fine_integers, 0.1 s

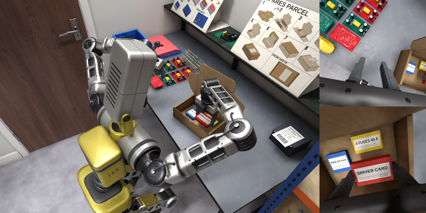R 433 -77 70, 0 0 -100, 5 -100 0, 82. L 395 230 181, 42 2 -91, 21 -98 8, 36. Base. Camera -149 -515 876, 41 57 -71, 80 -60 -3
43324,-7653,6995,31392,751,-55,8219,39530,22999,18100,30189,3400,6719,3579,0,0,0

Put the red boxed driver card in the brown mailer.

43342,-7671,3286,31419,749,7,7283,39537,23039,18107,30183,3401,6715,3579,6,13,5
